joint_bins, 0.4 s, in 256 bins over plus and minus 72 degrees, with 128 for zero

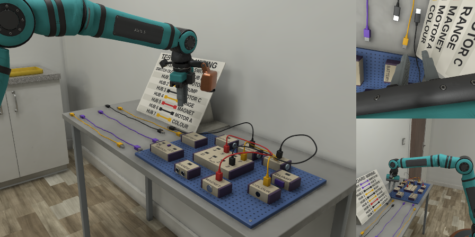R joints 27 18 84 5 72 64, 779 -352 892, 13 3 -99, 99 -5 13, 25. Camera -285 -760 1199, 88 35 -31, 37 -93 0

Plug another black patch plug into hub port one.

126 132 131 137 128 152 57
